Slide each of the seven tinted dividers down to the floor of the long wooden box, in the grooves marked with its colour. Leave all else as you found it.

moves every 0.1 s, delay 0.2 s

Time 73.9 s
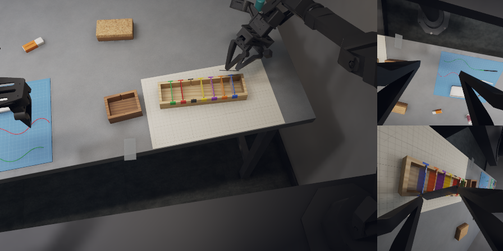C564 R524675377445575463440434456059 L410644323498600499401498485066

R472484493472549490500
R472485492471548491500
R472486492470548491500
R472487492469548492500
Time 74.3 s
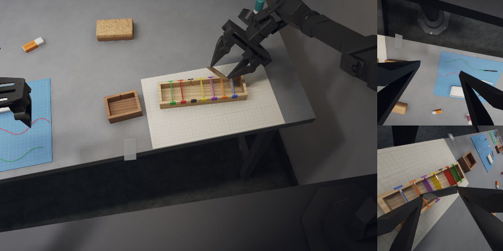C564 R516675375438573471422441520059 L410644323498600499401498485066

R472489492468548493500
R473490492468546494500
R474493492468544494500
R476500493472537495500
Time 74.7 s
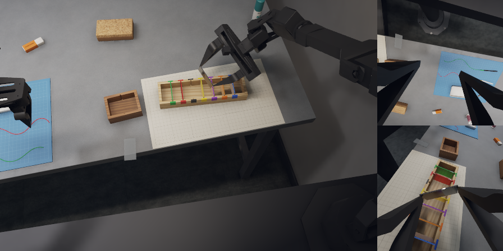C564 R508676372433571479444471578059 L410644323498600499401498485066

R480506494477528496500
R484503499487517498500
R489501503
R493497505
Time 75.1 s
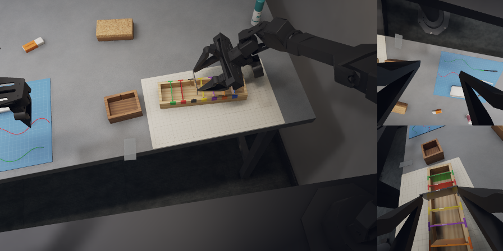C564 R502679369430570484480503598059 L410644323498600499401498485066

hold
hold
hold
R497495502
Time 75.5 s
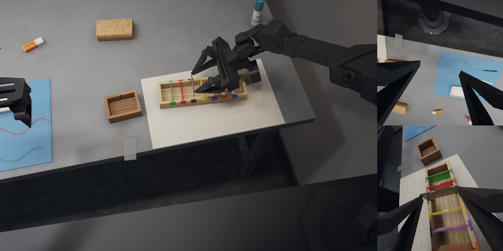C564 R501680369430570484485508598059 L410644323498600499401498485066

R498499501501499502500
R499501500
R499502500500499501500
R499500501
hold
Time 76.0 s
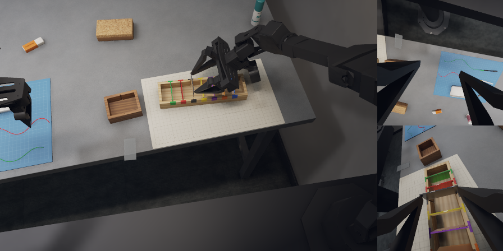C564 R500681369430570483484507598059 L410644323498600499401498485066

R498497502501500502500
hold
R498495503
hold
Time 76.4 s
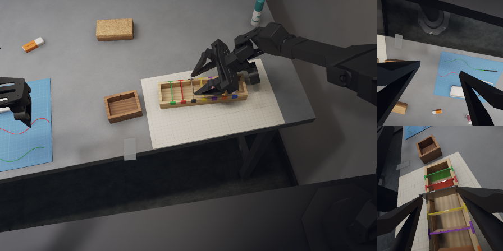C564 R501683369430570483483508598059 L410644323498600499401498485066

hold
R498490505503500501500
R498487506504500502500
R498490506
R498493505503500502500
R498492503505500502500
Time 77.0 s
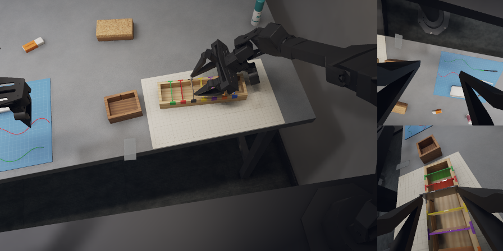C564 R500683369430569483483507598059 L410644323498600499401498485066

R497490501506500502500
R497490500507500502500
R497489500507500502500
hold
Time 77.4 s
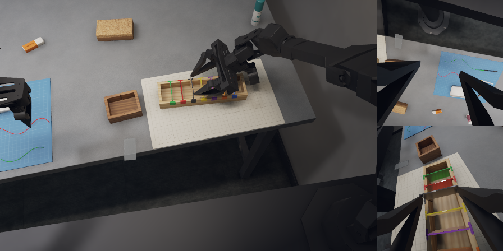C564 R500684369430569484483505598059 L410644323498600499401498485066

R496485501
hold
hold
R498492500502499502508
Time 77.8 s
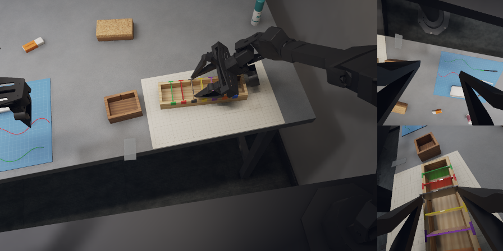C564 R501685369430570487483502599059 L410644323498600499401498485066

R499498500502499501500
R497493504504499498500
R496488507506500493508
R495486508507501486500
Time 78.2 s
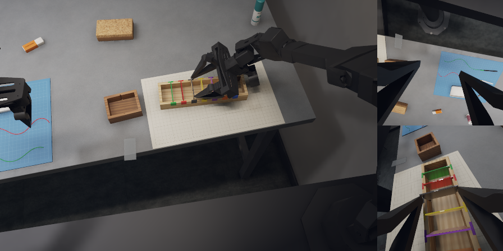C564 R501685369430570487483501598059 L410644323498600499401498485066

R495483509509500480500
R496487508509500473500
R498492506509499468500
R498494506509499467508
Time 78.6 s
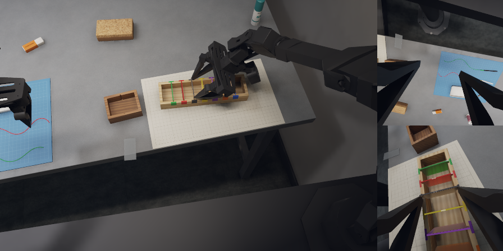C564 R501686369444582489485503599060 L410644323498600499401498485066

R498494506509498468500
R498495506509498473500
R498495506507499479500
R497495505505499487500
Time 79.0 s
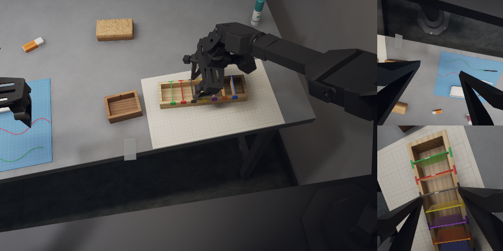C564 R502686370480598496486501599060 L410644323498600499401498485066

hold
hold
R497495504502500500510
hold
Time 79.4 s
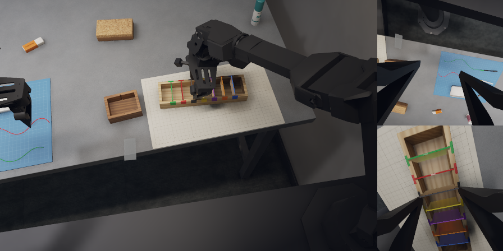C564 R502686370492600498485500599060 L410644323498600499401498485066

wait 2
R495482504503500502500
R494470505504500503500
R495457504
R496445504
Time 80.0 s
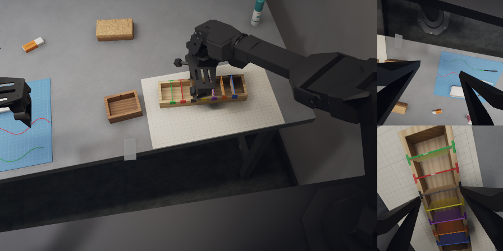C564 R502686370493600499485500599066 L410644323498600499401498485066

R499434502505501504500
R504431499
R510436493504501503500
R514444490503501502500
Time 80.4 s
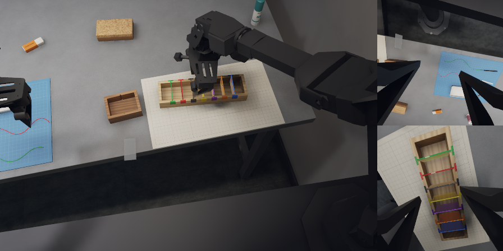C564 R502678370493600498485501599066 L410644323498600499401498485066

R515456489
R514466491
R510474495
hold
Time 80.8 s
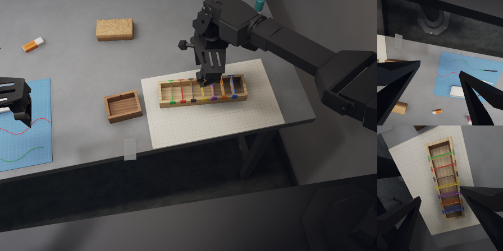C564 R506664366493600499485500599066 L410644323498600499401498485066

hold
R502485502502501502500
R501485502
hold
